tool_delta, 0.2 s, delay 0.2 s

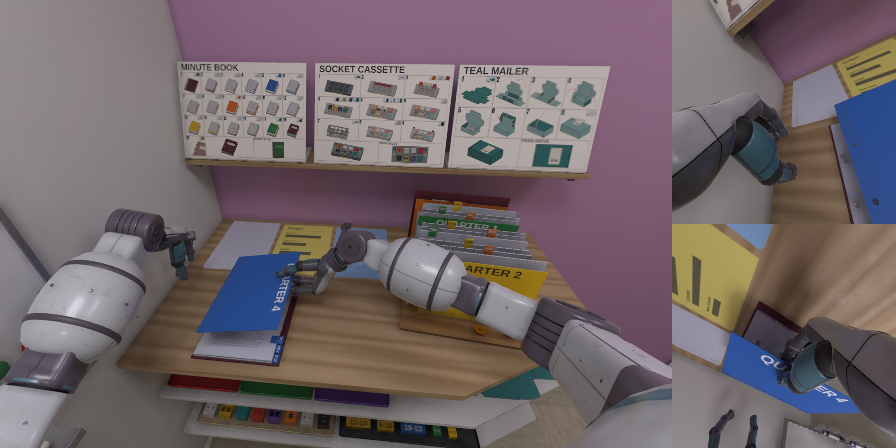R -152 608 634, -99 9 9, 9 99 -6, 0, tips 21 50 153, 34 67 154, 8 67 154. L -430 578 647, -1 100 6, 25 6 -97, 52, tips 21 -22 153, 30 -94 154, 6 -95 154. Base. Head -26 34. Camera 734, 0 56 83, 100 0 0

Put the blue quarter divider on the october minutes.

R498512513501500500501t503523491i497490496m500489495 L500500500500500500501t500500500i500500500m500500500 B500500500
